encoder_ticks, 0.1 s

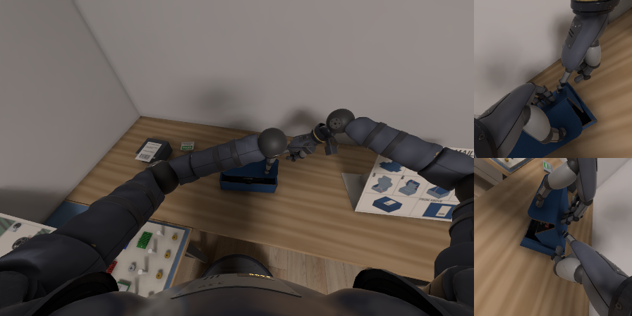R joints 66 58 -77 97 91 -64 -35, 509 -252 142, -7 -19 -98, 34 92 -21, 0, tips 30 83 86, 30 149 89, 5 40 64, -9 38 59, -21 38 55. L joints 57 0 -71 96 25 -99 70, 479 -119 175, -8 0 -100, -99 12 8, 61, tips 15 -8 124, 21 -84 125, 4 -84 125, -13 -85 121, -28 -86 109. Torso joints 759. Base. Head -1 52. Camera 125 -1 663, 61 -1 -79, -1 -100 0
2804,2703,1176,3154,3083,1322,1651,0,30,83,86,30,149,89,5,40,64,-9,38,59,-21,38,55,2700,2043,1237,3138,2337,918,2846,61,15,-8,124,21,-84,125,4,-84,125,-13,-85,121,-28,-86,109,759,0,0,2048,2041,2642

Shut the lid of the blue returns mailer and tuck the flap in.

2804,2703,1176,3153,3083,1322,1650,0,30,83,86,27,147,93,5,40,64,-9,38,58,-21,38,54,2699,2044,1237,3137,2336,920,2846,59,16,-11,124,21,-85,125,4,-84,125,-13,-85,121,-27,-87,109,759,0,0,2048,2042,2642
